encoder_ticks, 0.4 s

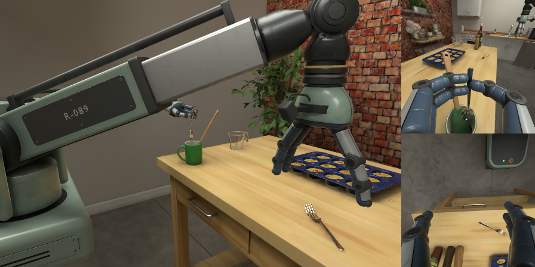R joints 41 109 151 0 -109 -131, 457 -524 244, 0 0 -100, 0 100 0, 126, tips 0 -75 146, 12 74 147, -12 74 147. L joints 28 88 202 75 -98 -4, 678 244 221, 33 -91 -25, -94 -34 0, 1, tips 0 11 130, 12 -8 130, -12 -6 131. Torso joints 691. Camera 82 -785 421, 51 83 -23, 85 -53 -2
2515,3291,151,2048,805,557,126,0,-75,146,12,74,147,-12,74,147,2371,3054,202,2901,936,2005,1,0,11,130,12,-8,130,-12,-6,131,691

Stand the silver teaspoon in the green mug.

2515,3291,151,2048,805,557,126,0,-75,146,12,74,147,-12,74,147,2369,3000,202,2879,958,1961,0,0,8,128,12,-6,129,-12,-4,130,691
